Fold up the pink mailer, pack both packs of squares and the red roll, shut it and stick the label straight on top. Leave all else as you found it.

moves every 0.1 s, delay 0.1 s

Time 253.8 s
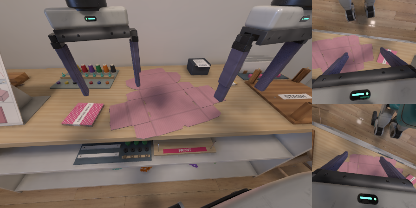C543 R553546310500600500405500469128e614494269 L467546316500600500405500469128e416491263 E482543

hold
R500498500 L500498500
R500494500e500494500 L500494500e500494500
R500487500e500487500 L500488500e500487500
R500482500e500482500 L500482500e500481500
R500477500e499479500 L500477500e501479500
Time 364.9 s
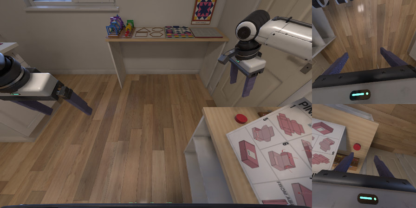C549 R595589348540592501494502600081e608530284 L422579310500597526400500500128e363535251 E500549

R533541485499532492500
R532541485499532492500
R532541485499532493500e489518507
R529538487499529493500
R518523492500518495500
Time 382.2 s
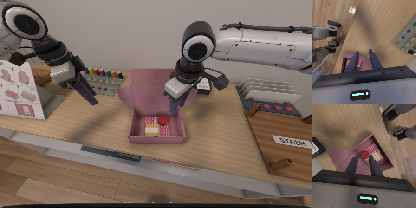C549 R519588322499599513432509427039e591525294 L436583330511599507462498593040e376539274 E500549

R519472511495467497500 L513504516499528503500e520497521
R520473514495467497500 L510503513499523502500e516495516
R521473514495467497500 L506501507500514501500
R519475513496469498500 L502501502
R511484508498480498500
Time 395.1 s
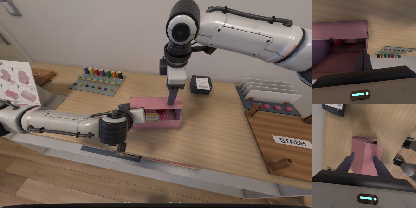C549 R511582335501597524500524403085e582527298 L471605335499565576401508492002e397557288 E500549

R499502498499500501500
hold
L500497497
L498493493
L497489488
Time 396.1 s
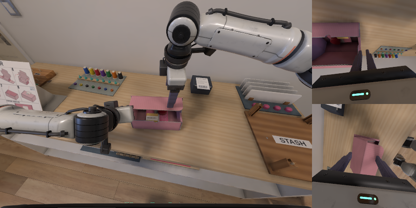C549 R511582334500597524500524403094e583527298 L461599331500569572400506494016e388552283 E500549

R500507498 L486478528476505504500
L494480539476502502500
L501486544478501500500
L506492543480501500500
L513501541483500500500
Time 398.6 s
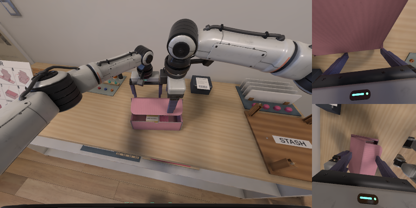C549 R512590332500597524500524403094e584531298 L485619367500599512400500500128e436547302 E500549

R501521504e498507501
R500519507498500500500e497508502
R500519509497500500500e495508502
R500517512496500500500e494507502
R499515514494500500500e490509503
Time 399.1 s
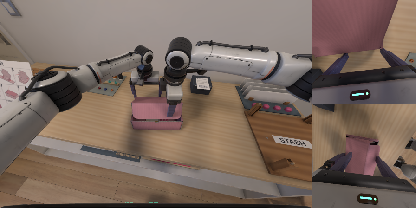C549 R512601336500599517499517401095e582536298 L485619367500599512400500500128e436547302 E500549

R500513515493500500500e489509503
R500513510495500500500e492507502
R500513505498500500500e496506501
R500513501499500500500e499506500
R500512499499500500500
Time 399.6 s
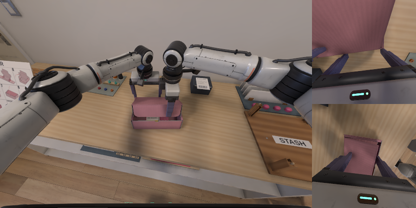C549 R512607340500600508500508400095e578539300 L485619367500599512400500500128e436547302 E500549

R500513495
R500514492
R500510494
hold
hold
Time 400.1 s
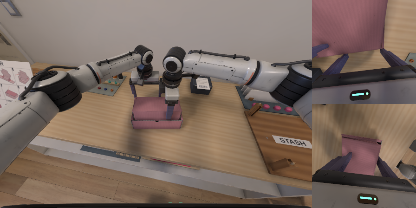C549 R512610339500600509500509400096e579541299 L485619367500599512400500500128e436547302 E500549

R500505494497500500518
R501506492
R501507491496499500500
R501508492495499500500
R500509496496500500500
R500512497496500500500
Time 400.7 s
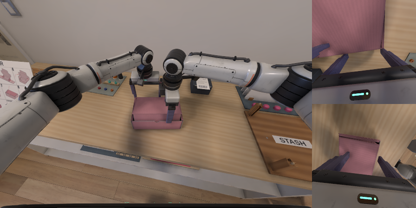C549 R512611336500600507501507400114e580542299 L485619367500599512400500500128e436547302 E500549

R500513498496500500500
R500511499496500500500
R500507499
hold
hold
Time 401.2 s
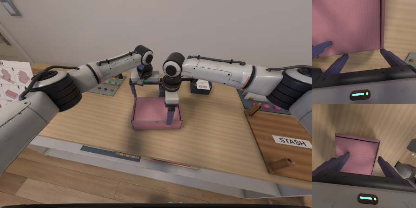C549 R512615336500600504500504400113e579544299 L485619367500599512400500500128e436547302 E500549

R501494499498501500500 L501489506
R503483500498504501460 L502477510
R508477502501510502460 L500467505
R513479503504516502460 L496463495501499500460
R516483505506520503460 L488470484503499500460e465486500
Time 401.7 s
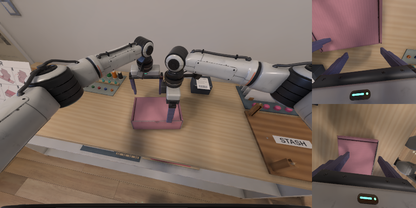C549 R514609336499600504493504400110e581541298 L485610369500599512400500500128e438543302 E500549

R518486506506522503460e522490492 L480481475504500500460
R521486507507525503460e522490491 L473489466504500500500
R523485507508527503460 L471491461505500500460
R523485508508527504460 L470492459505500500460
R523486507507526504477 L470493459505500500460
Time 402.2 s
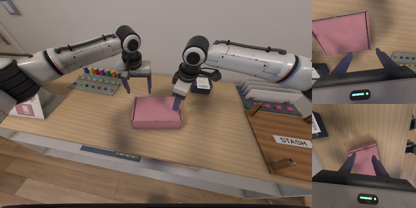C549 R524600339498598518451515414052e593536294 L474598355500598521400500500088e412538299 E500549

R516491505505518503500 L479496472503500500460
R506496502502508501500 L492499489500500500460
L499501499498500501470
hold
L500500499500500500500
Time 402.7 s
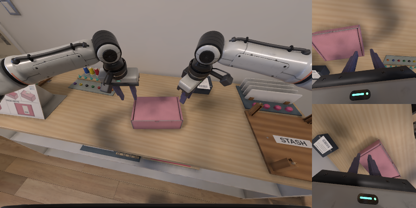C549 R531596341500597526429518432029e598535291 L466596344500597526400500500048e399539293 E500549

hold
hold
hold
R513504515508494495500 L483495493e485494491
R528509531517488489500 L465489484
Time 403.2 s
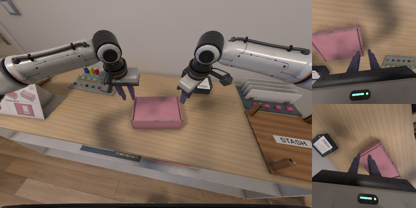C549 R531596342500596527430520431029e599535290 L465596343500597526400500500030e396538291 E500549

R539511540523485485500 L454484477
R546512544526483482500 L451483471
R551512544527481480500 L451482467
R552511541526481479500 L453482465
R549509534523484480500e522511477 L457481463
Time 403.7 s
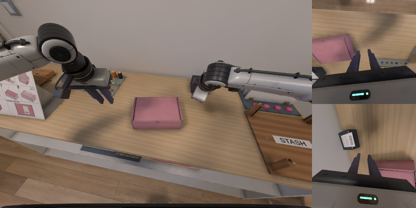C549 R552602362512576564461563433029e609540283 L442588330500596527400500500030e378536276 E500549

R541507526518487483500e518507480 L461482461
R524504515510492490500 L468484464
L476487470
L487493483
R500500500500500500500 L496498494
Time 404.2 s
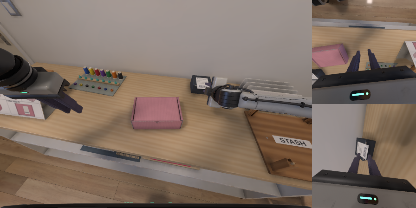C549 R569605374513553584491585447029e616543275 L423579312500596527400500500030e364533252 E500549

L500500500
L500500501499501500500
hold
hold
R502509509509500498500
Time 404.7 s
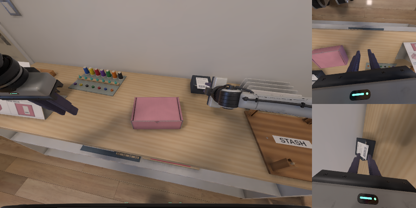C549 R569605374513553584492585447029e616543275 L422579310500597526400500501030e363533250 E500549

R503518517518501497500
R502521519518500498500
R502515519514500498500
R502509519509500498500
R502506517505500499470
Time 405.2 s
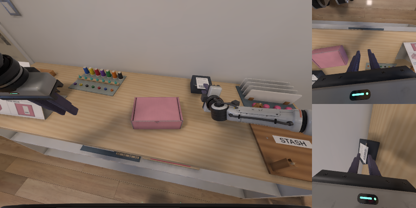C549 R570613383516530594495595470029e610557278 L422579310500597526400500501030e363533250 E500549

R502503511
hold
hold
hold
hold
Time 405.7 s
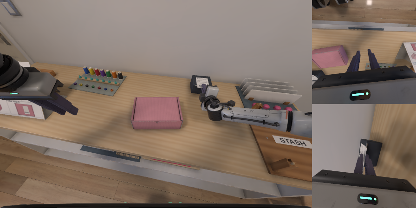C549 R571614387516527595496596473000e608558279 L422579310500597526400500501030e363533250 E500549

hold
hold
R501492501497500501500
R501483502495500501500
R501478503495500501500e506480501
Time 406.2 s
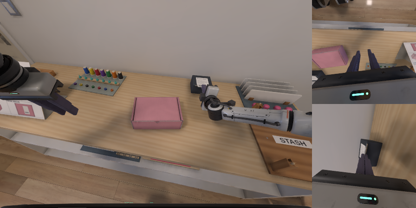C549 R571613387516529594495596471000e609557278 L422579310500597526400500501030e363533250 E500549

R500478503495500501500e505478502
R500476504496500501500e504482501
R500474503e505485499
R500467498501500500500
R499464493502500499500
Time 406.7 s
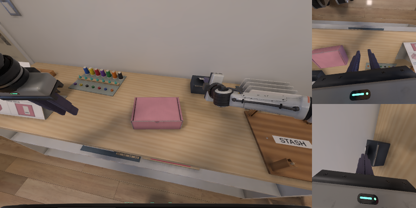C549 R571598388515536592494593464000e613545278 L422579310500597526400500501030e363533250 E500549

R499475495
R500491499501500500500
hold
hold
R481497494500499500500
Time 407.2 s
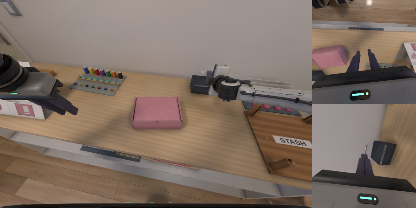C549 R571590387515534593494594466000e614543277 L422579310500597526400500501030e363533250 E500549

R460495487501498500500
R445496481501497500500e480502519
R439499476501497499500e474502523
R438499472501497499500
R440500469500497500500
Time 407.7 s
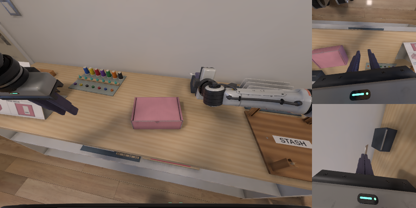C549 R550588379512533594496594467000e606544284 L422579310500597526400500501030e363533250 E500549

R443500467500496500500
R445501464501496500500e465510518
R448500462501497500500e463510517
R451500460501497500500e461513514
R455501458501497500500e461514511
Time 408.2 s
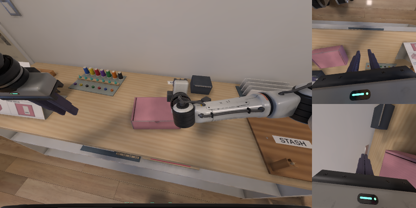C549 R519588360506532595498595468000e588550295 L422579310500597526400500501030e363533250 E500549

R459505458501496500500e461514508
R468512466
R479518475500498500500
R490512487
R497504496
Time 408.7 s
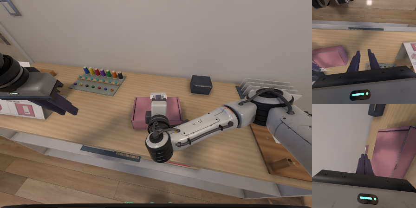C549 R499593340501531595500595469000e570558298 L422579310500597526400500501030e363533250 E500549

R500501500
hold
hold
hold
L510504511499509501500
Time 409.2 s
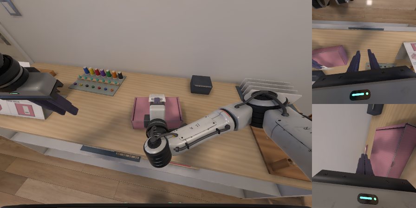C549 R498594339500531595500595469000e569559298 L422579310500597526400500501030e363533250 E500549

L520509524497519502497
L530513533496527503500e520501542
L535514536497530504500e525499545
L540514536497532504500e530503547
R500502500 L544514535497532504500e536505547
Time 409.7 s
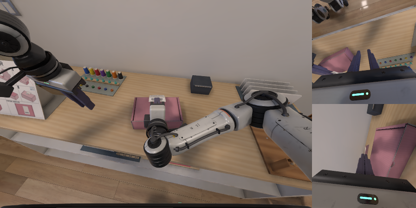C549 R498594339500531595500595469000e569559298 L436585325505598518409497542027e375534273 E500549

R500511500 L547515532497532504500e541504544
R500521499 L549514530498532504500e545502541
R500523496498500500500 L552514528498532504500
R500521493497500500500 L555514525498532504500
R500520492495500500500 L558514522498532505500
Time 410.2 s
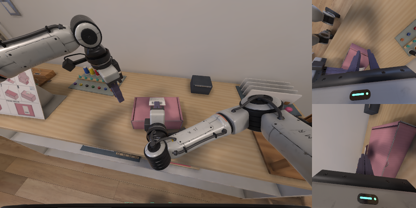C549 R498601339500532595500595468000e568563297 L460591340505599509445496583027e395535291 E500549

R500519492493500500500 L559514519499532505500
R500517493492500500500e502503498 L555512514499528504500
R500514494493500501500e502500499 L545510510500523503500
R500508496e502501499 L526506506501513501500
R500503499498500500500 L509502502501504500500
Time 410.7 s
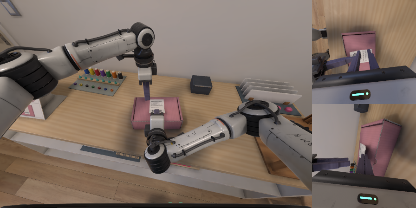C549 R498611335500543591500591457000e568566295 L489599348500600502496498600027e428537302 E500549

hold
hold
L506510500
L512521499
L515525498
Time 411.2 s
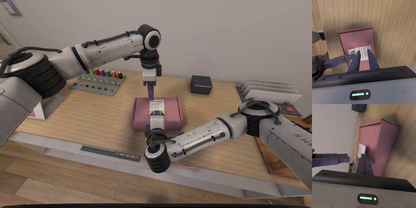C549 R498612335500544590500590456000e569566295 L492601349500600503500497600027e431537303 E500549

L515524498
L511520499
L506517500
L502514500
R500500500500500500515 L501513499
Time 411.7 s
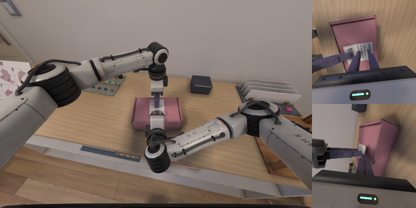C549 R498612335500544590500590456000e569566295 L498613348500600503499497600027e437544303 E500549

L500509500
hold
hold
hold
hold
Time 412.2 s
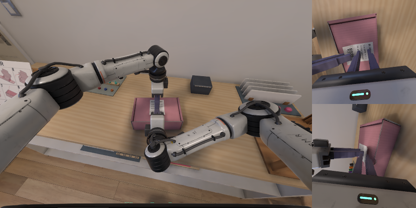C549 R499611335500544590500590456014e569566295 L499614348500600503500497600027e438545303 E500549

hold
R500501500
R500498501
R500498497
R501499492
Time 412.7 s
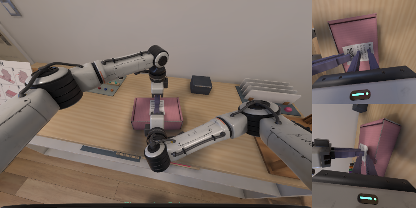C549 R498610335500544590500590456015e569566295 L499614348500600503500497600027e438545303 E500549

R501500487
R502498484498500500500
R513491483488500500500
R525484485477500500500 L500506500e498499500
R534483493474500500500 L500499500
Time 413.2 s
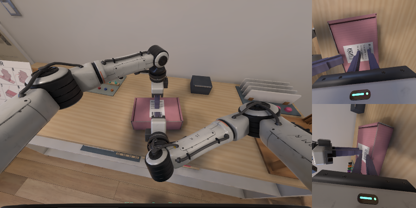C549 R501608328500551586500586449015e571566295 L499614348500600503500497600027e438545303 E500549

R538486500476502501500 L500491497
R540487505481507505500e546481488 L500486488
R541486508486512509500e542484484 L500488479
R542487511490516512500 L500498478
R542488513492519513500 L500507483
